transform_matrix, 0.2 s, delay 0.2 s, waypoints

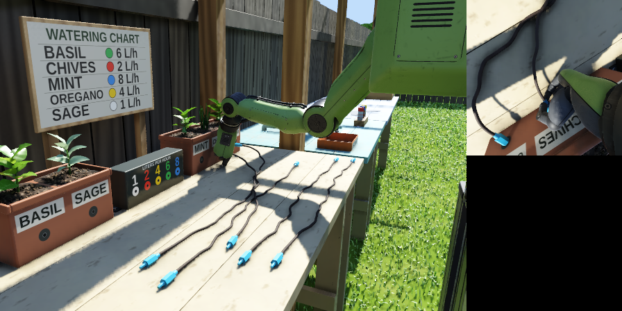R 625 -364 31, 47 -72 -52, -2 58 -82, 0, tips 20 35 105, 19 55 106, 7 45 63, -11 43 56. Base. Camera 50 750 370, 42 -87 -26, -90 -44 0
matrix: -0.884 -0.016 0.468 0.625 -0.390 0.579 -0.716 -0.364 -0.260 -0.815 -0.518 0.031; gripper: 0.000; thumb: 0.020 0.035 0.105; index: 0.019 0.055 0.106; middle: 0.007 0.045 0.063; ring: -0.011 0.043 0.056
base: 0.000 0.000 0.000

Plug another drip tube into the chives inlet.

matrix: -0.881 -0.015 0.474 0.638 -0.396 0.573 -0.718 -0.367 -0.260 -0.819 -0.511 0.036; thumb: 0.018 0.036 0.103; index: 0.020 0.050 0.105
base: 0.000 0.000 -0.001
